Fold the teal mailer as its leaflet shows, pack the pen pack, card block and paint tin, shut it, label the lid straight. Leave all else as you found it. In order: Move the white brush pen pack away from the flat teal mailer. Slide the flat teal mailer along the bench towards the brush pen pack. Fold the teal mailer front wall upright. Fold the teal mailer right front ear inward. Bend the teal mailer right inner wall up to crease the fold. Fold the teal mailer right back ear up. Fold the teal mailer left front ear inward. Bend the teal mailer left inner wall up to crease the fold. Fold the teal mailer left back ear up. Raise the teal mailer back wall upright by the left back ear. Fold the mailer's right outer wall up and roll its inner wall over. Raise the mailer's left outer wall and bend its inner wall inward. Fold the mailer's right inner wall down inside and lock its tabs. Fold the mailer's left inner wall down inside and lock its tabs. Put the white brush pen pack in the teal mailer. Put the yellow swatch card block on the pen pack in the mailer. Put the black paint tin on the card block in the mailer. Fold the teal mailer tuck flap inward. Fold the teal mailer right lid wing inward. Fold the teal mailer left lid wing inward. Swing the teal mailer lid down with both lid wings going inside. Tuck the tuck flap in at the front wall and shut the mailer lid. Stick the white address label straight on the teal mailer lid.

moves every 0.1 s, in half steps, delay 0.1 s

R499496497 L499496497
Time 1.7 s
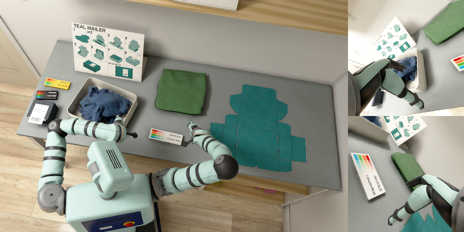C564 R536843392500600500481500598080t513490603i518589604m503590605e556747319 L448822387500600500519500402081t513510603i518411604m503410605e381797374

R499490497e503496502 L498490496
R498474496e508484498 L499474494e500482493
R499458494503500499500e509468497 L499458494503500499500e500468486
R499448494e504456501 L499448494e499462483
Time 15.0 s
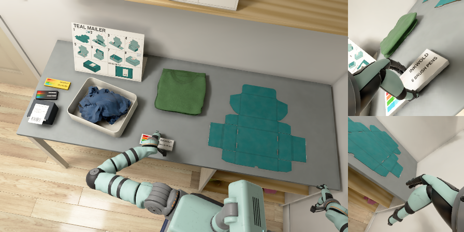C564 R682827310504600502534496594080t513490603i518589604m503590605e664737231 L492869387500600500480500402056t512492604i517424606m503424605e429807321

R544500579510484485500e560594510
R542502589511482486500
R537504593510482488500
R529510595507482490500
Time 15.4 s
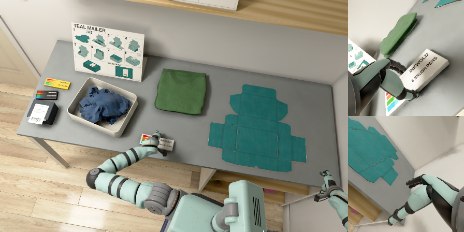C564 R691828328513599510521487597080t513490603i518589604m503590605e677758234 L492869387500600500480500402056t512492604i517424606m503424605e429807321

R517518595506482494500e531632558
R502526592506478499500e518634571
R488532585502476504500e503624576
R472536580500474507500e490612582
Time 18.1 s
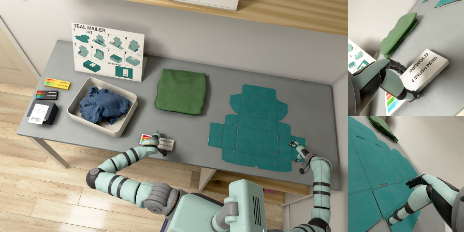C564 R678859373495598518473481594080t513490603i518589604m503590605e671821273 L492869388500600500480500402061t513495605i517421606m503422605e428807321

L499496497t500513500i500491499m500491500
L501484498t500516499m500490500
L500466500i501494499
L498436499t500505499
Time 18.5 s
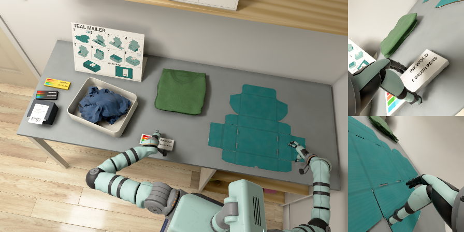C564 R678859373495598518473481594080t513490603i518589604m503590605e671822273 L492868387500600499480500402080t513506604i517413605m503413606e428806321

L503412499m501499500
L523414508502504501500
L546430518503506499500
L569458530504508498500
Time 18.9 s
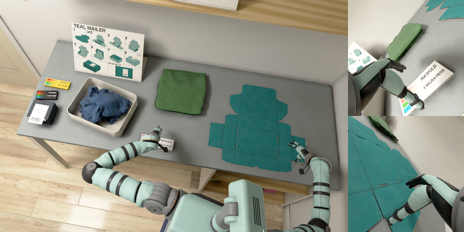C564 R678858373495598518473481594080t513490603i518589604m503590605e671821273 L494852388500600500478500402081t513511603i518412605m503410605e427793326

L588484538504510498500
L595496541505510496500
L596498539505510496500
L596496536507510497500
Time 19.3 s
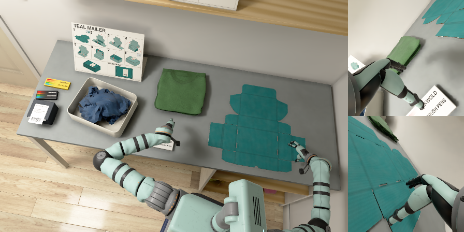C564 R678859373495598518473481594080t513490603i518589604m503590605e671821273 L512847397501600503472503404081t513511603i518412605m504410605e437802341

L596496536507512497500
L597498537505512496500
L596498539507510497500
L596498539507510497500
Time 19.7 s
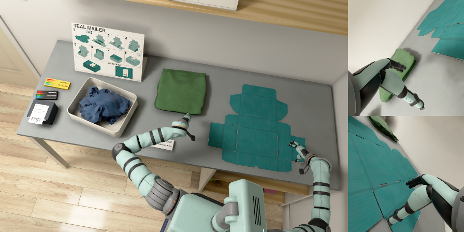C564 R678859373495598518473481594080t513490603i518589604m503590605e671821273 L533847406503600506464507407081t513511603i518412605m504410605e454814354

L595498538507510497500
L596500536505510496500
L595500538506512494500
L595498538508512495500
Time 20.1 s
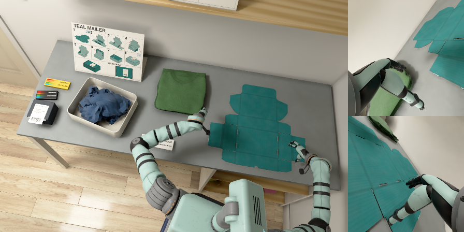C564 R678859373495598518473481594080t513490603i518589604m503590605e671821273 L555847415505599509458510410081t513511603i518412605m504410605e474819363

L595498538507510497500
L595498538507510497500
L592500538508510495500
L590510537507510497500
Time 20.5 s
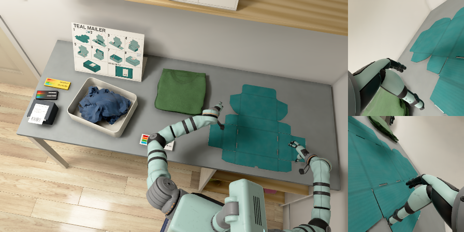C564 R678859373495598518473481594080t513490603i518589604m503590605e671821273 L576846424507599513450515414081t513511603i518412605m504410605e494818369

L582522532505510496500
L553548520
L522566510504502498500
L503548499
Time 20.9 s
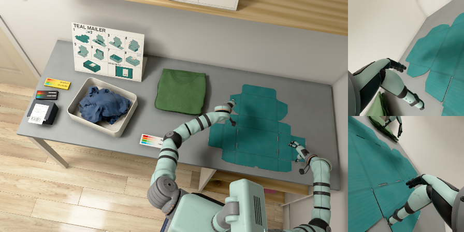C564 R678859373495598518473481594080t513490603i518589604m503590605e671821272 L594852432510598515445518418081t513511603i518412605m504410605e511816369

hold
L497502498
hold
hold
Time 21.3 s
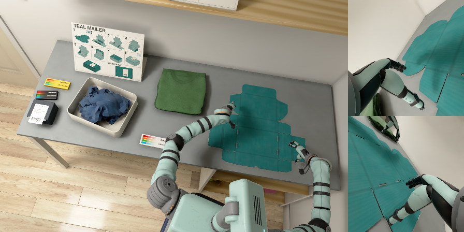C564 R678859373495598518473481594080t513490603i518589604m503590605e671821272 L594859432510598516445519419081t513511603i518412605m504410605e513818368

hold
hold
L495496497
R496494499
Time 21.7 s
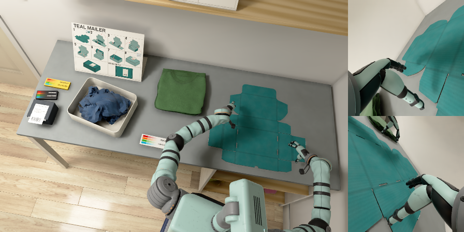C564 R678859373495598518473481594080t513490603i518589604m503590605e671821272 L594859432510598516445519419081t513511603i518412605m504410605e513818368

L496498499
hold
hold
hold
R502528501 L503526499
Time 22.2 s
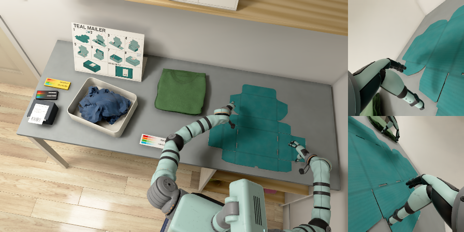C564 R678858373495598518473481594080t513490603i518589604m503590605e671821273 L594859432510598516445519419081t513511603i518412605m504410605e513818368

R507554504 L506554502
R505542503 L503544502
R500520500 L500522500
R497510498 L497510498
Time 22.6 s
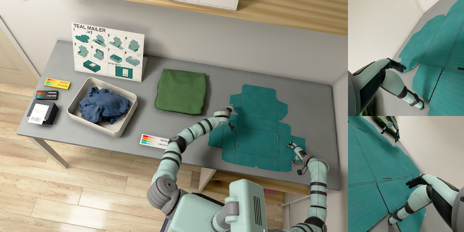C564 R679867374494598518473481594080t513490603i518589604m503590605e669825275 L595867433510598516445519419081t513511603i518412605m504410605e516820366

R497508498 L496506495
L495504497
hold
R498502499 L498506499
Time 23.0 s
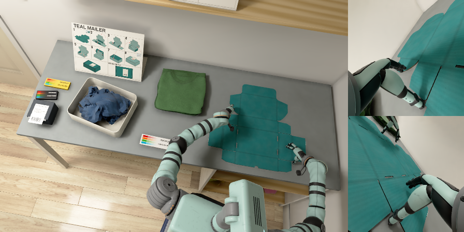C564 R679869374495598518473481594080t512490603i518589604m503590605e668825275 L595869433510598516445519419081t513510604i518412605m504410605e517820365

hold
R497502501
R494500506 L503504492
R487500508t501500500 L504502486
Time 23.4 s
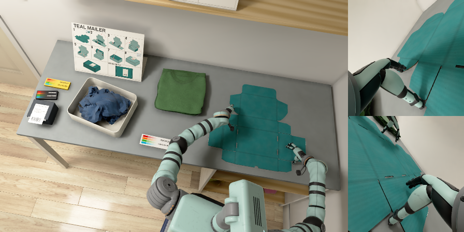C564 R679869374495598518473481594080t512489603i518589604m503590605e668825275 L595869433510598515445518418081t513510603i518412605m504410605e518820365

R477498502502502501500 L493502488501502498500t502502500
R464498489502504501500t503503501 L477502492501504498500t504502500
R449498476502506501500t504504502 L461502491501506498500t503503499
R434498469502508501500t506504502 L448502488501506498500e440510504
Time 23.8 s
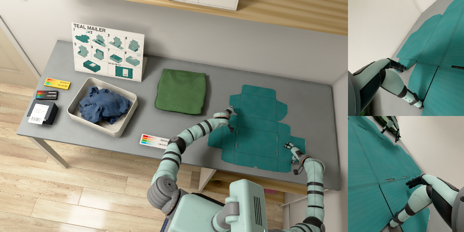C564 R675869374495598518474482595080t509487602i518589604m503590605e668826274 L595869431510598515444518419081t512509604i518412605m504410605e514821365

R427498469502508501500t506505502 L446502488501508498500t501503499
R427498469502508501500t507505502 L447504489501508498500
R430500469502508501500t507505502 L447502489501508498500
R430500469501508503500t507505502 L447502489501508498500
